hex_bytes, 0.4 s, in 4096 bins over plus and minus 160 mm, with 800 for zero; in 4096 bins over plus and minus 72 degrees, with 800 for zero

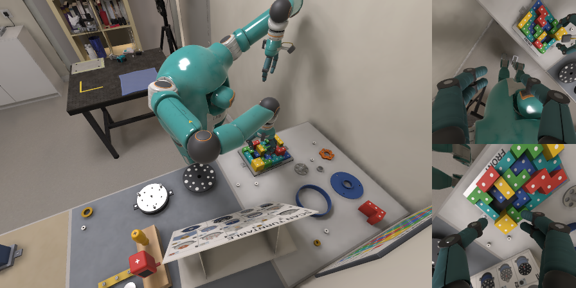R 185 678 542, 2 100 1, 96 -2 -27, 56, tips 0 -37 146, 12 36 147, -12 36 147. L 216 454 783, -1 100 0, -46 0 -89, 57, tips 0 37 146, 12 -36 146, -12 -36 147. Base. Camera 787, -1 76 64, 100 2 0

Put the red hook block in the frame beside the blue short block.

4525E87E08067F6A688D8800800800800800800800800800958B1B93980A8026F68C3800800800800800800800800800800800800
